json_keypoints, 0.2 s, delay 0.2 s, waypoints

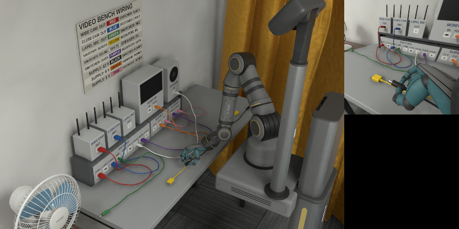R 361 82 47, 1 61 -79, 100 -1 0, 3, tips 15 27 90, 16 47 91, 6 38 53. Base. Camera -354 1325 1174, 46 -72 -52, -84 -54 0
{"arm": {"points": [360.1, 8.7, 141.6, 349.7, 82.5, 46.8, 372.7, 82.2, 46.8], "thumb": [15.0, 27.0, 90.4], "index": [15.8, 47.3, 91.3], "middle": [5.7, 37.8, 53.0]}, "base": [0.0, 0.0, 0.000]}

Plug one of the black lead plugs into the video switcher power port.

{"arm": {"points": [360.3, 7.5, 141.5, 351.2, 81.4, 46.9, 371.2, 81.2, 46.9], "thumb": [15.7, 31.0, 89.0], "index": [16.4, 43.5, 89.3], "middle": [5.7, 36.8, 53.8]}, "base": [14.1, -53.7, 0.000]}
